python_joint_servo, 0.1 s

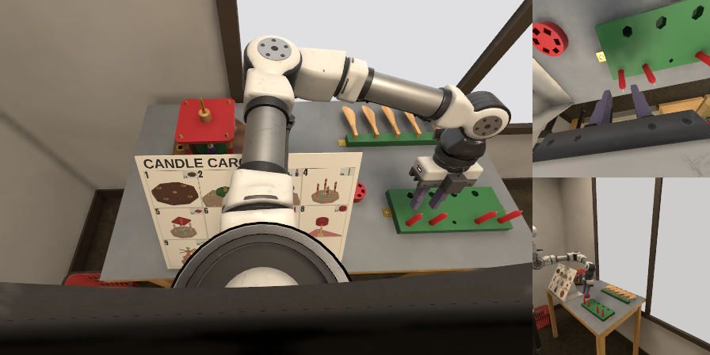R joints -2 92 96 109 73 79 -104, 466 -375 114, -30 0 -95, 0 -100 0, 34. Torso joints 657. Base. Head -2 60. Camera 237 -2 652, 50 -2 -87, -3 -100 0
arm.servo_j([-0.036, 1.614, 1.681, 1.900, 1.268, 1.373, -1.815])
arm.gripper.move(0.034)
torso.move(0.657)
base.move(0.000, 0.000, 0.000)
head.move(-0.033, 1.047)

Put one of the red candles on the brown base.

arm.servo_j([-0.033, 1.606, 1.693, 1.904, 1.281, 1.362, -1.820])
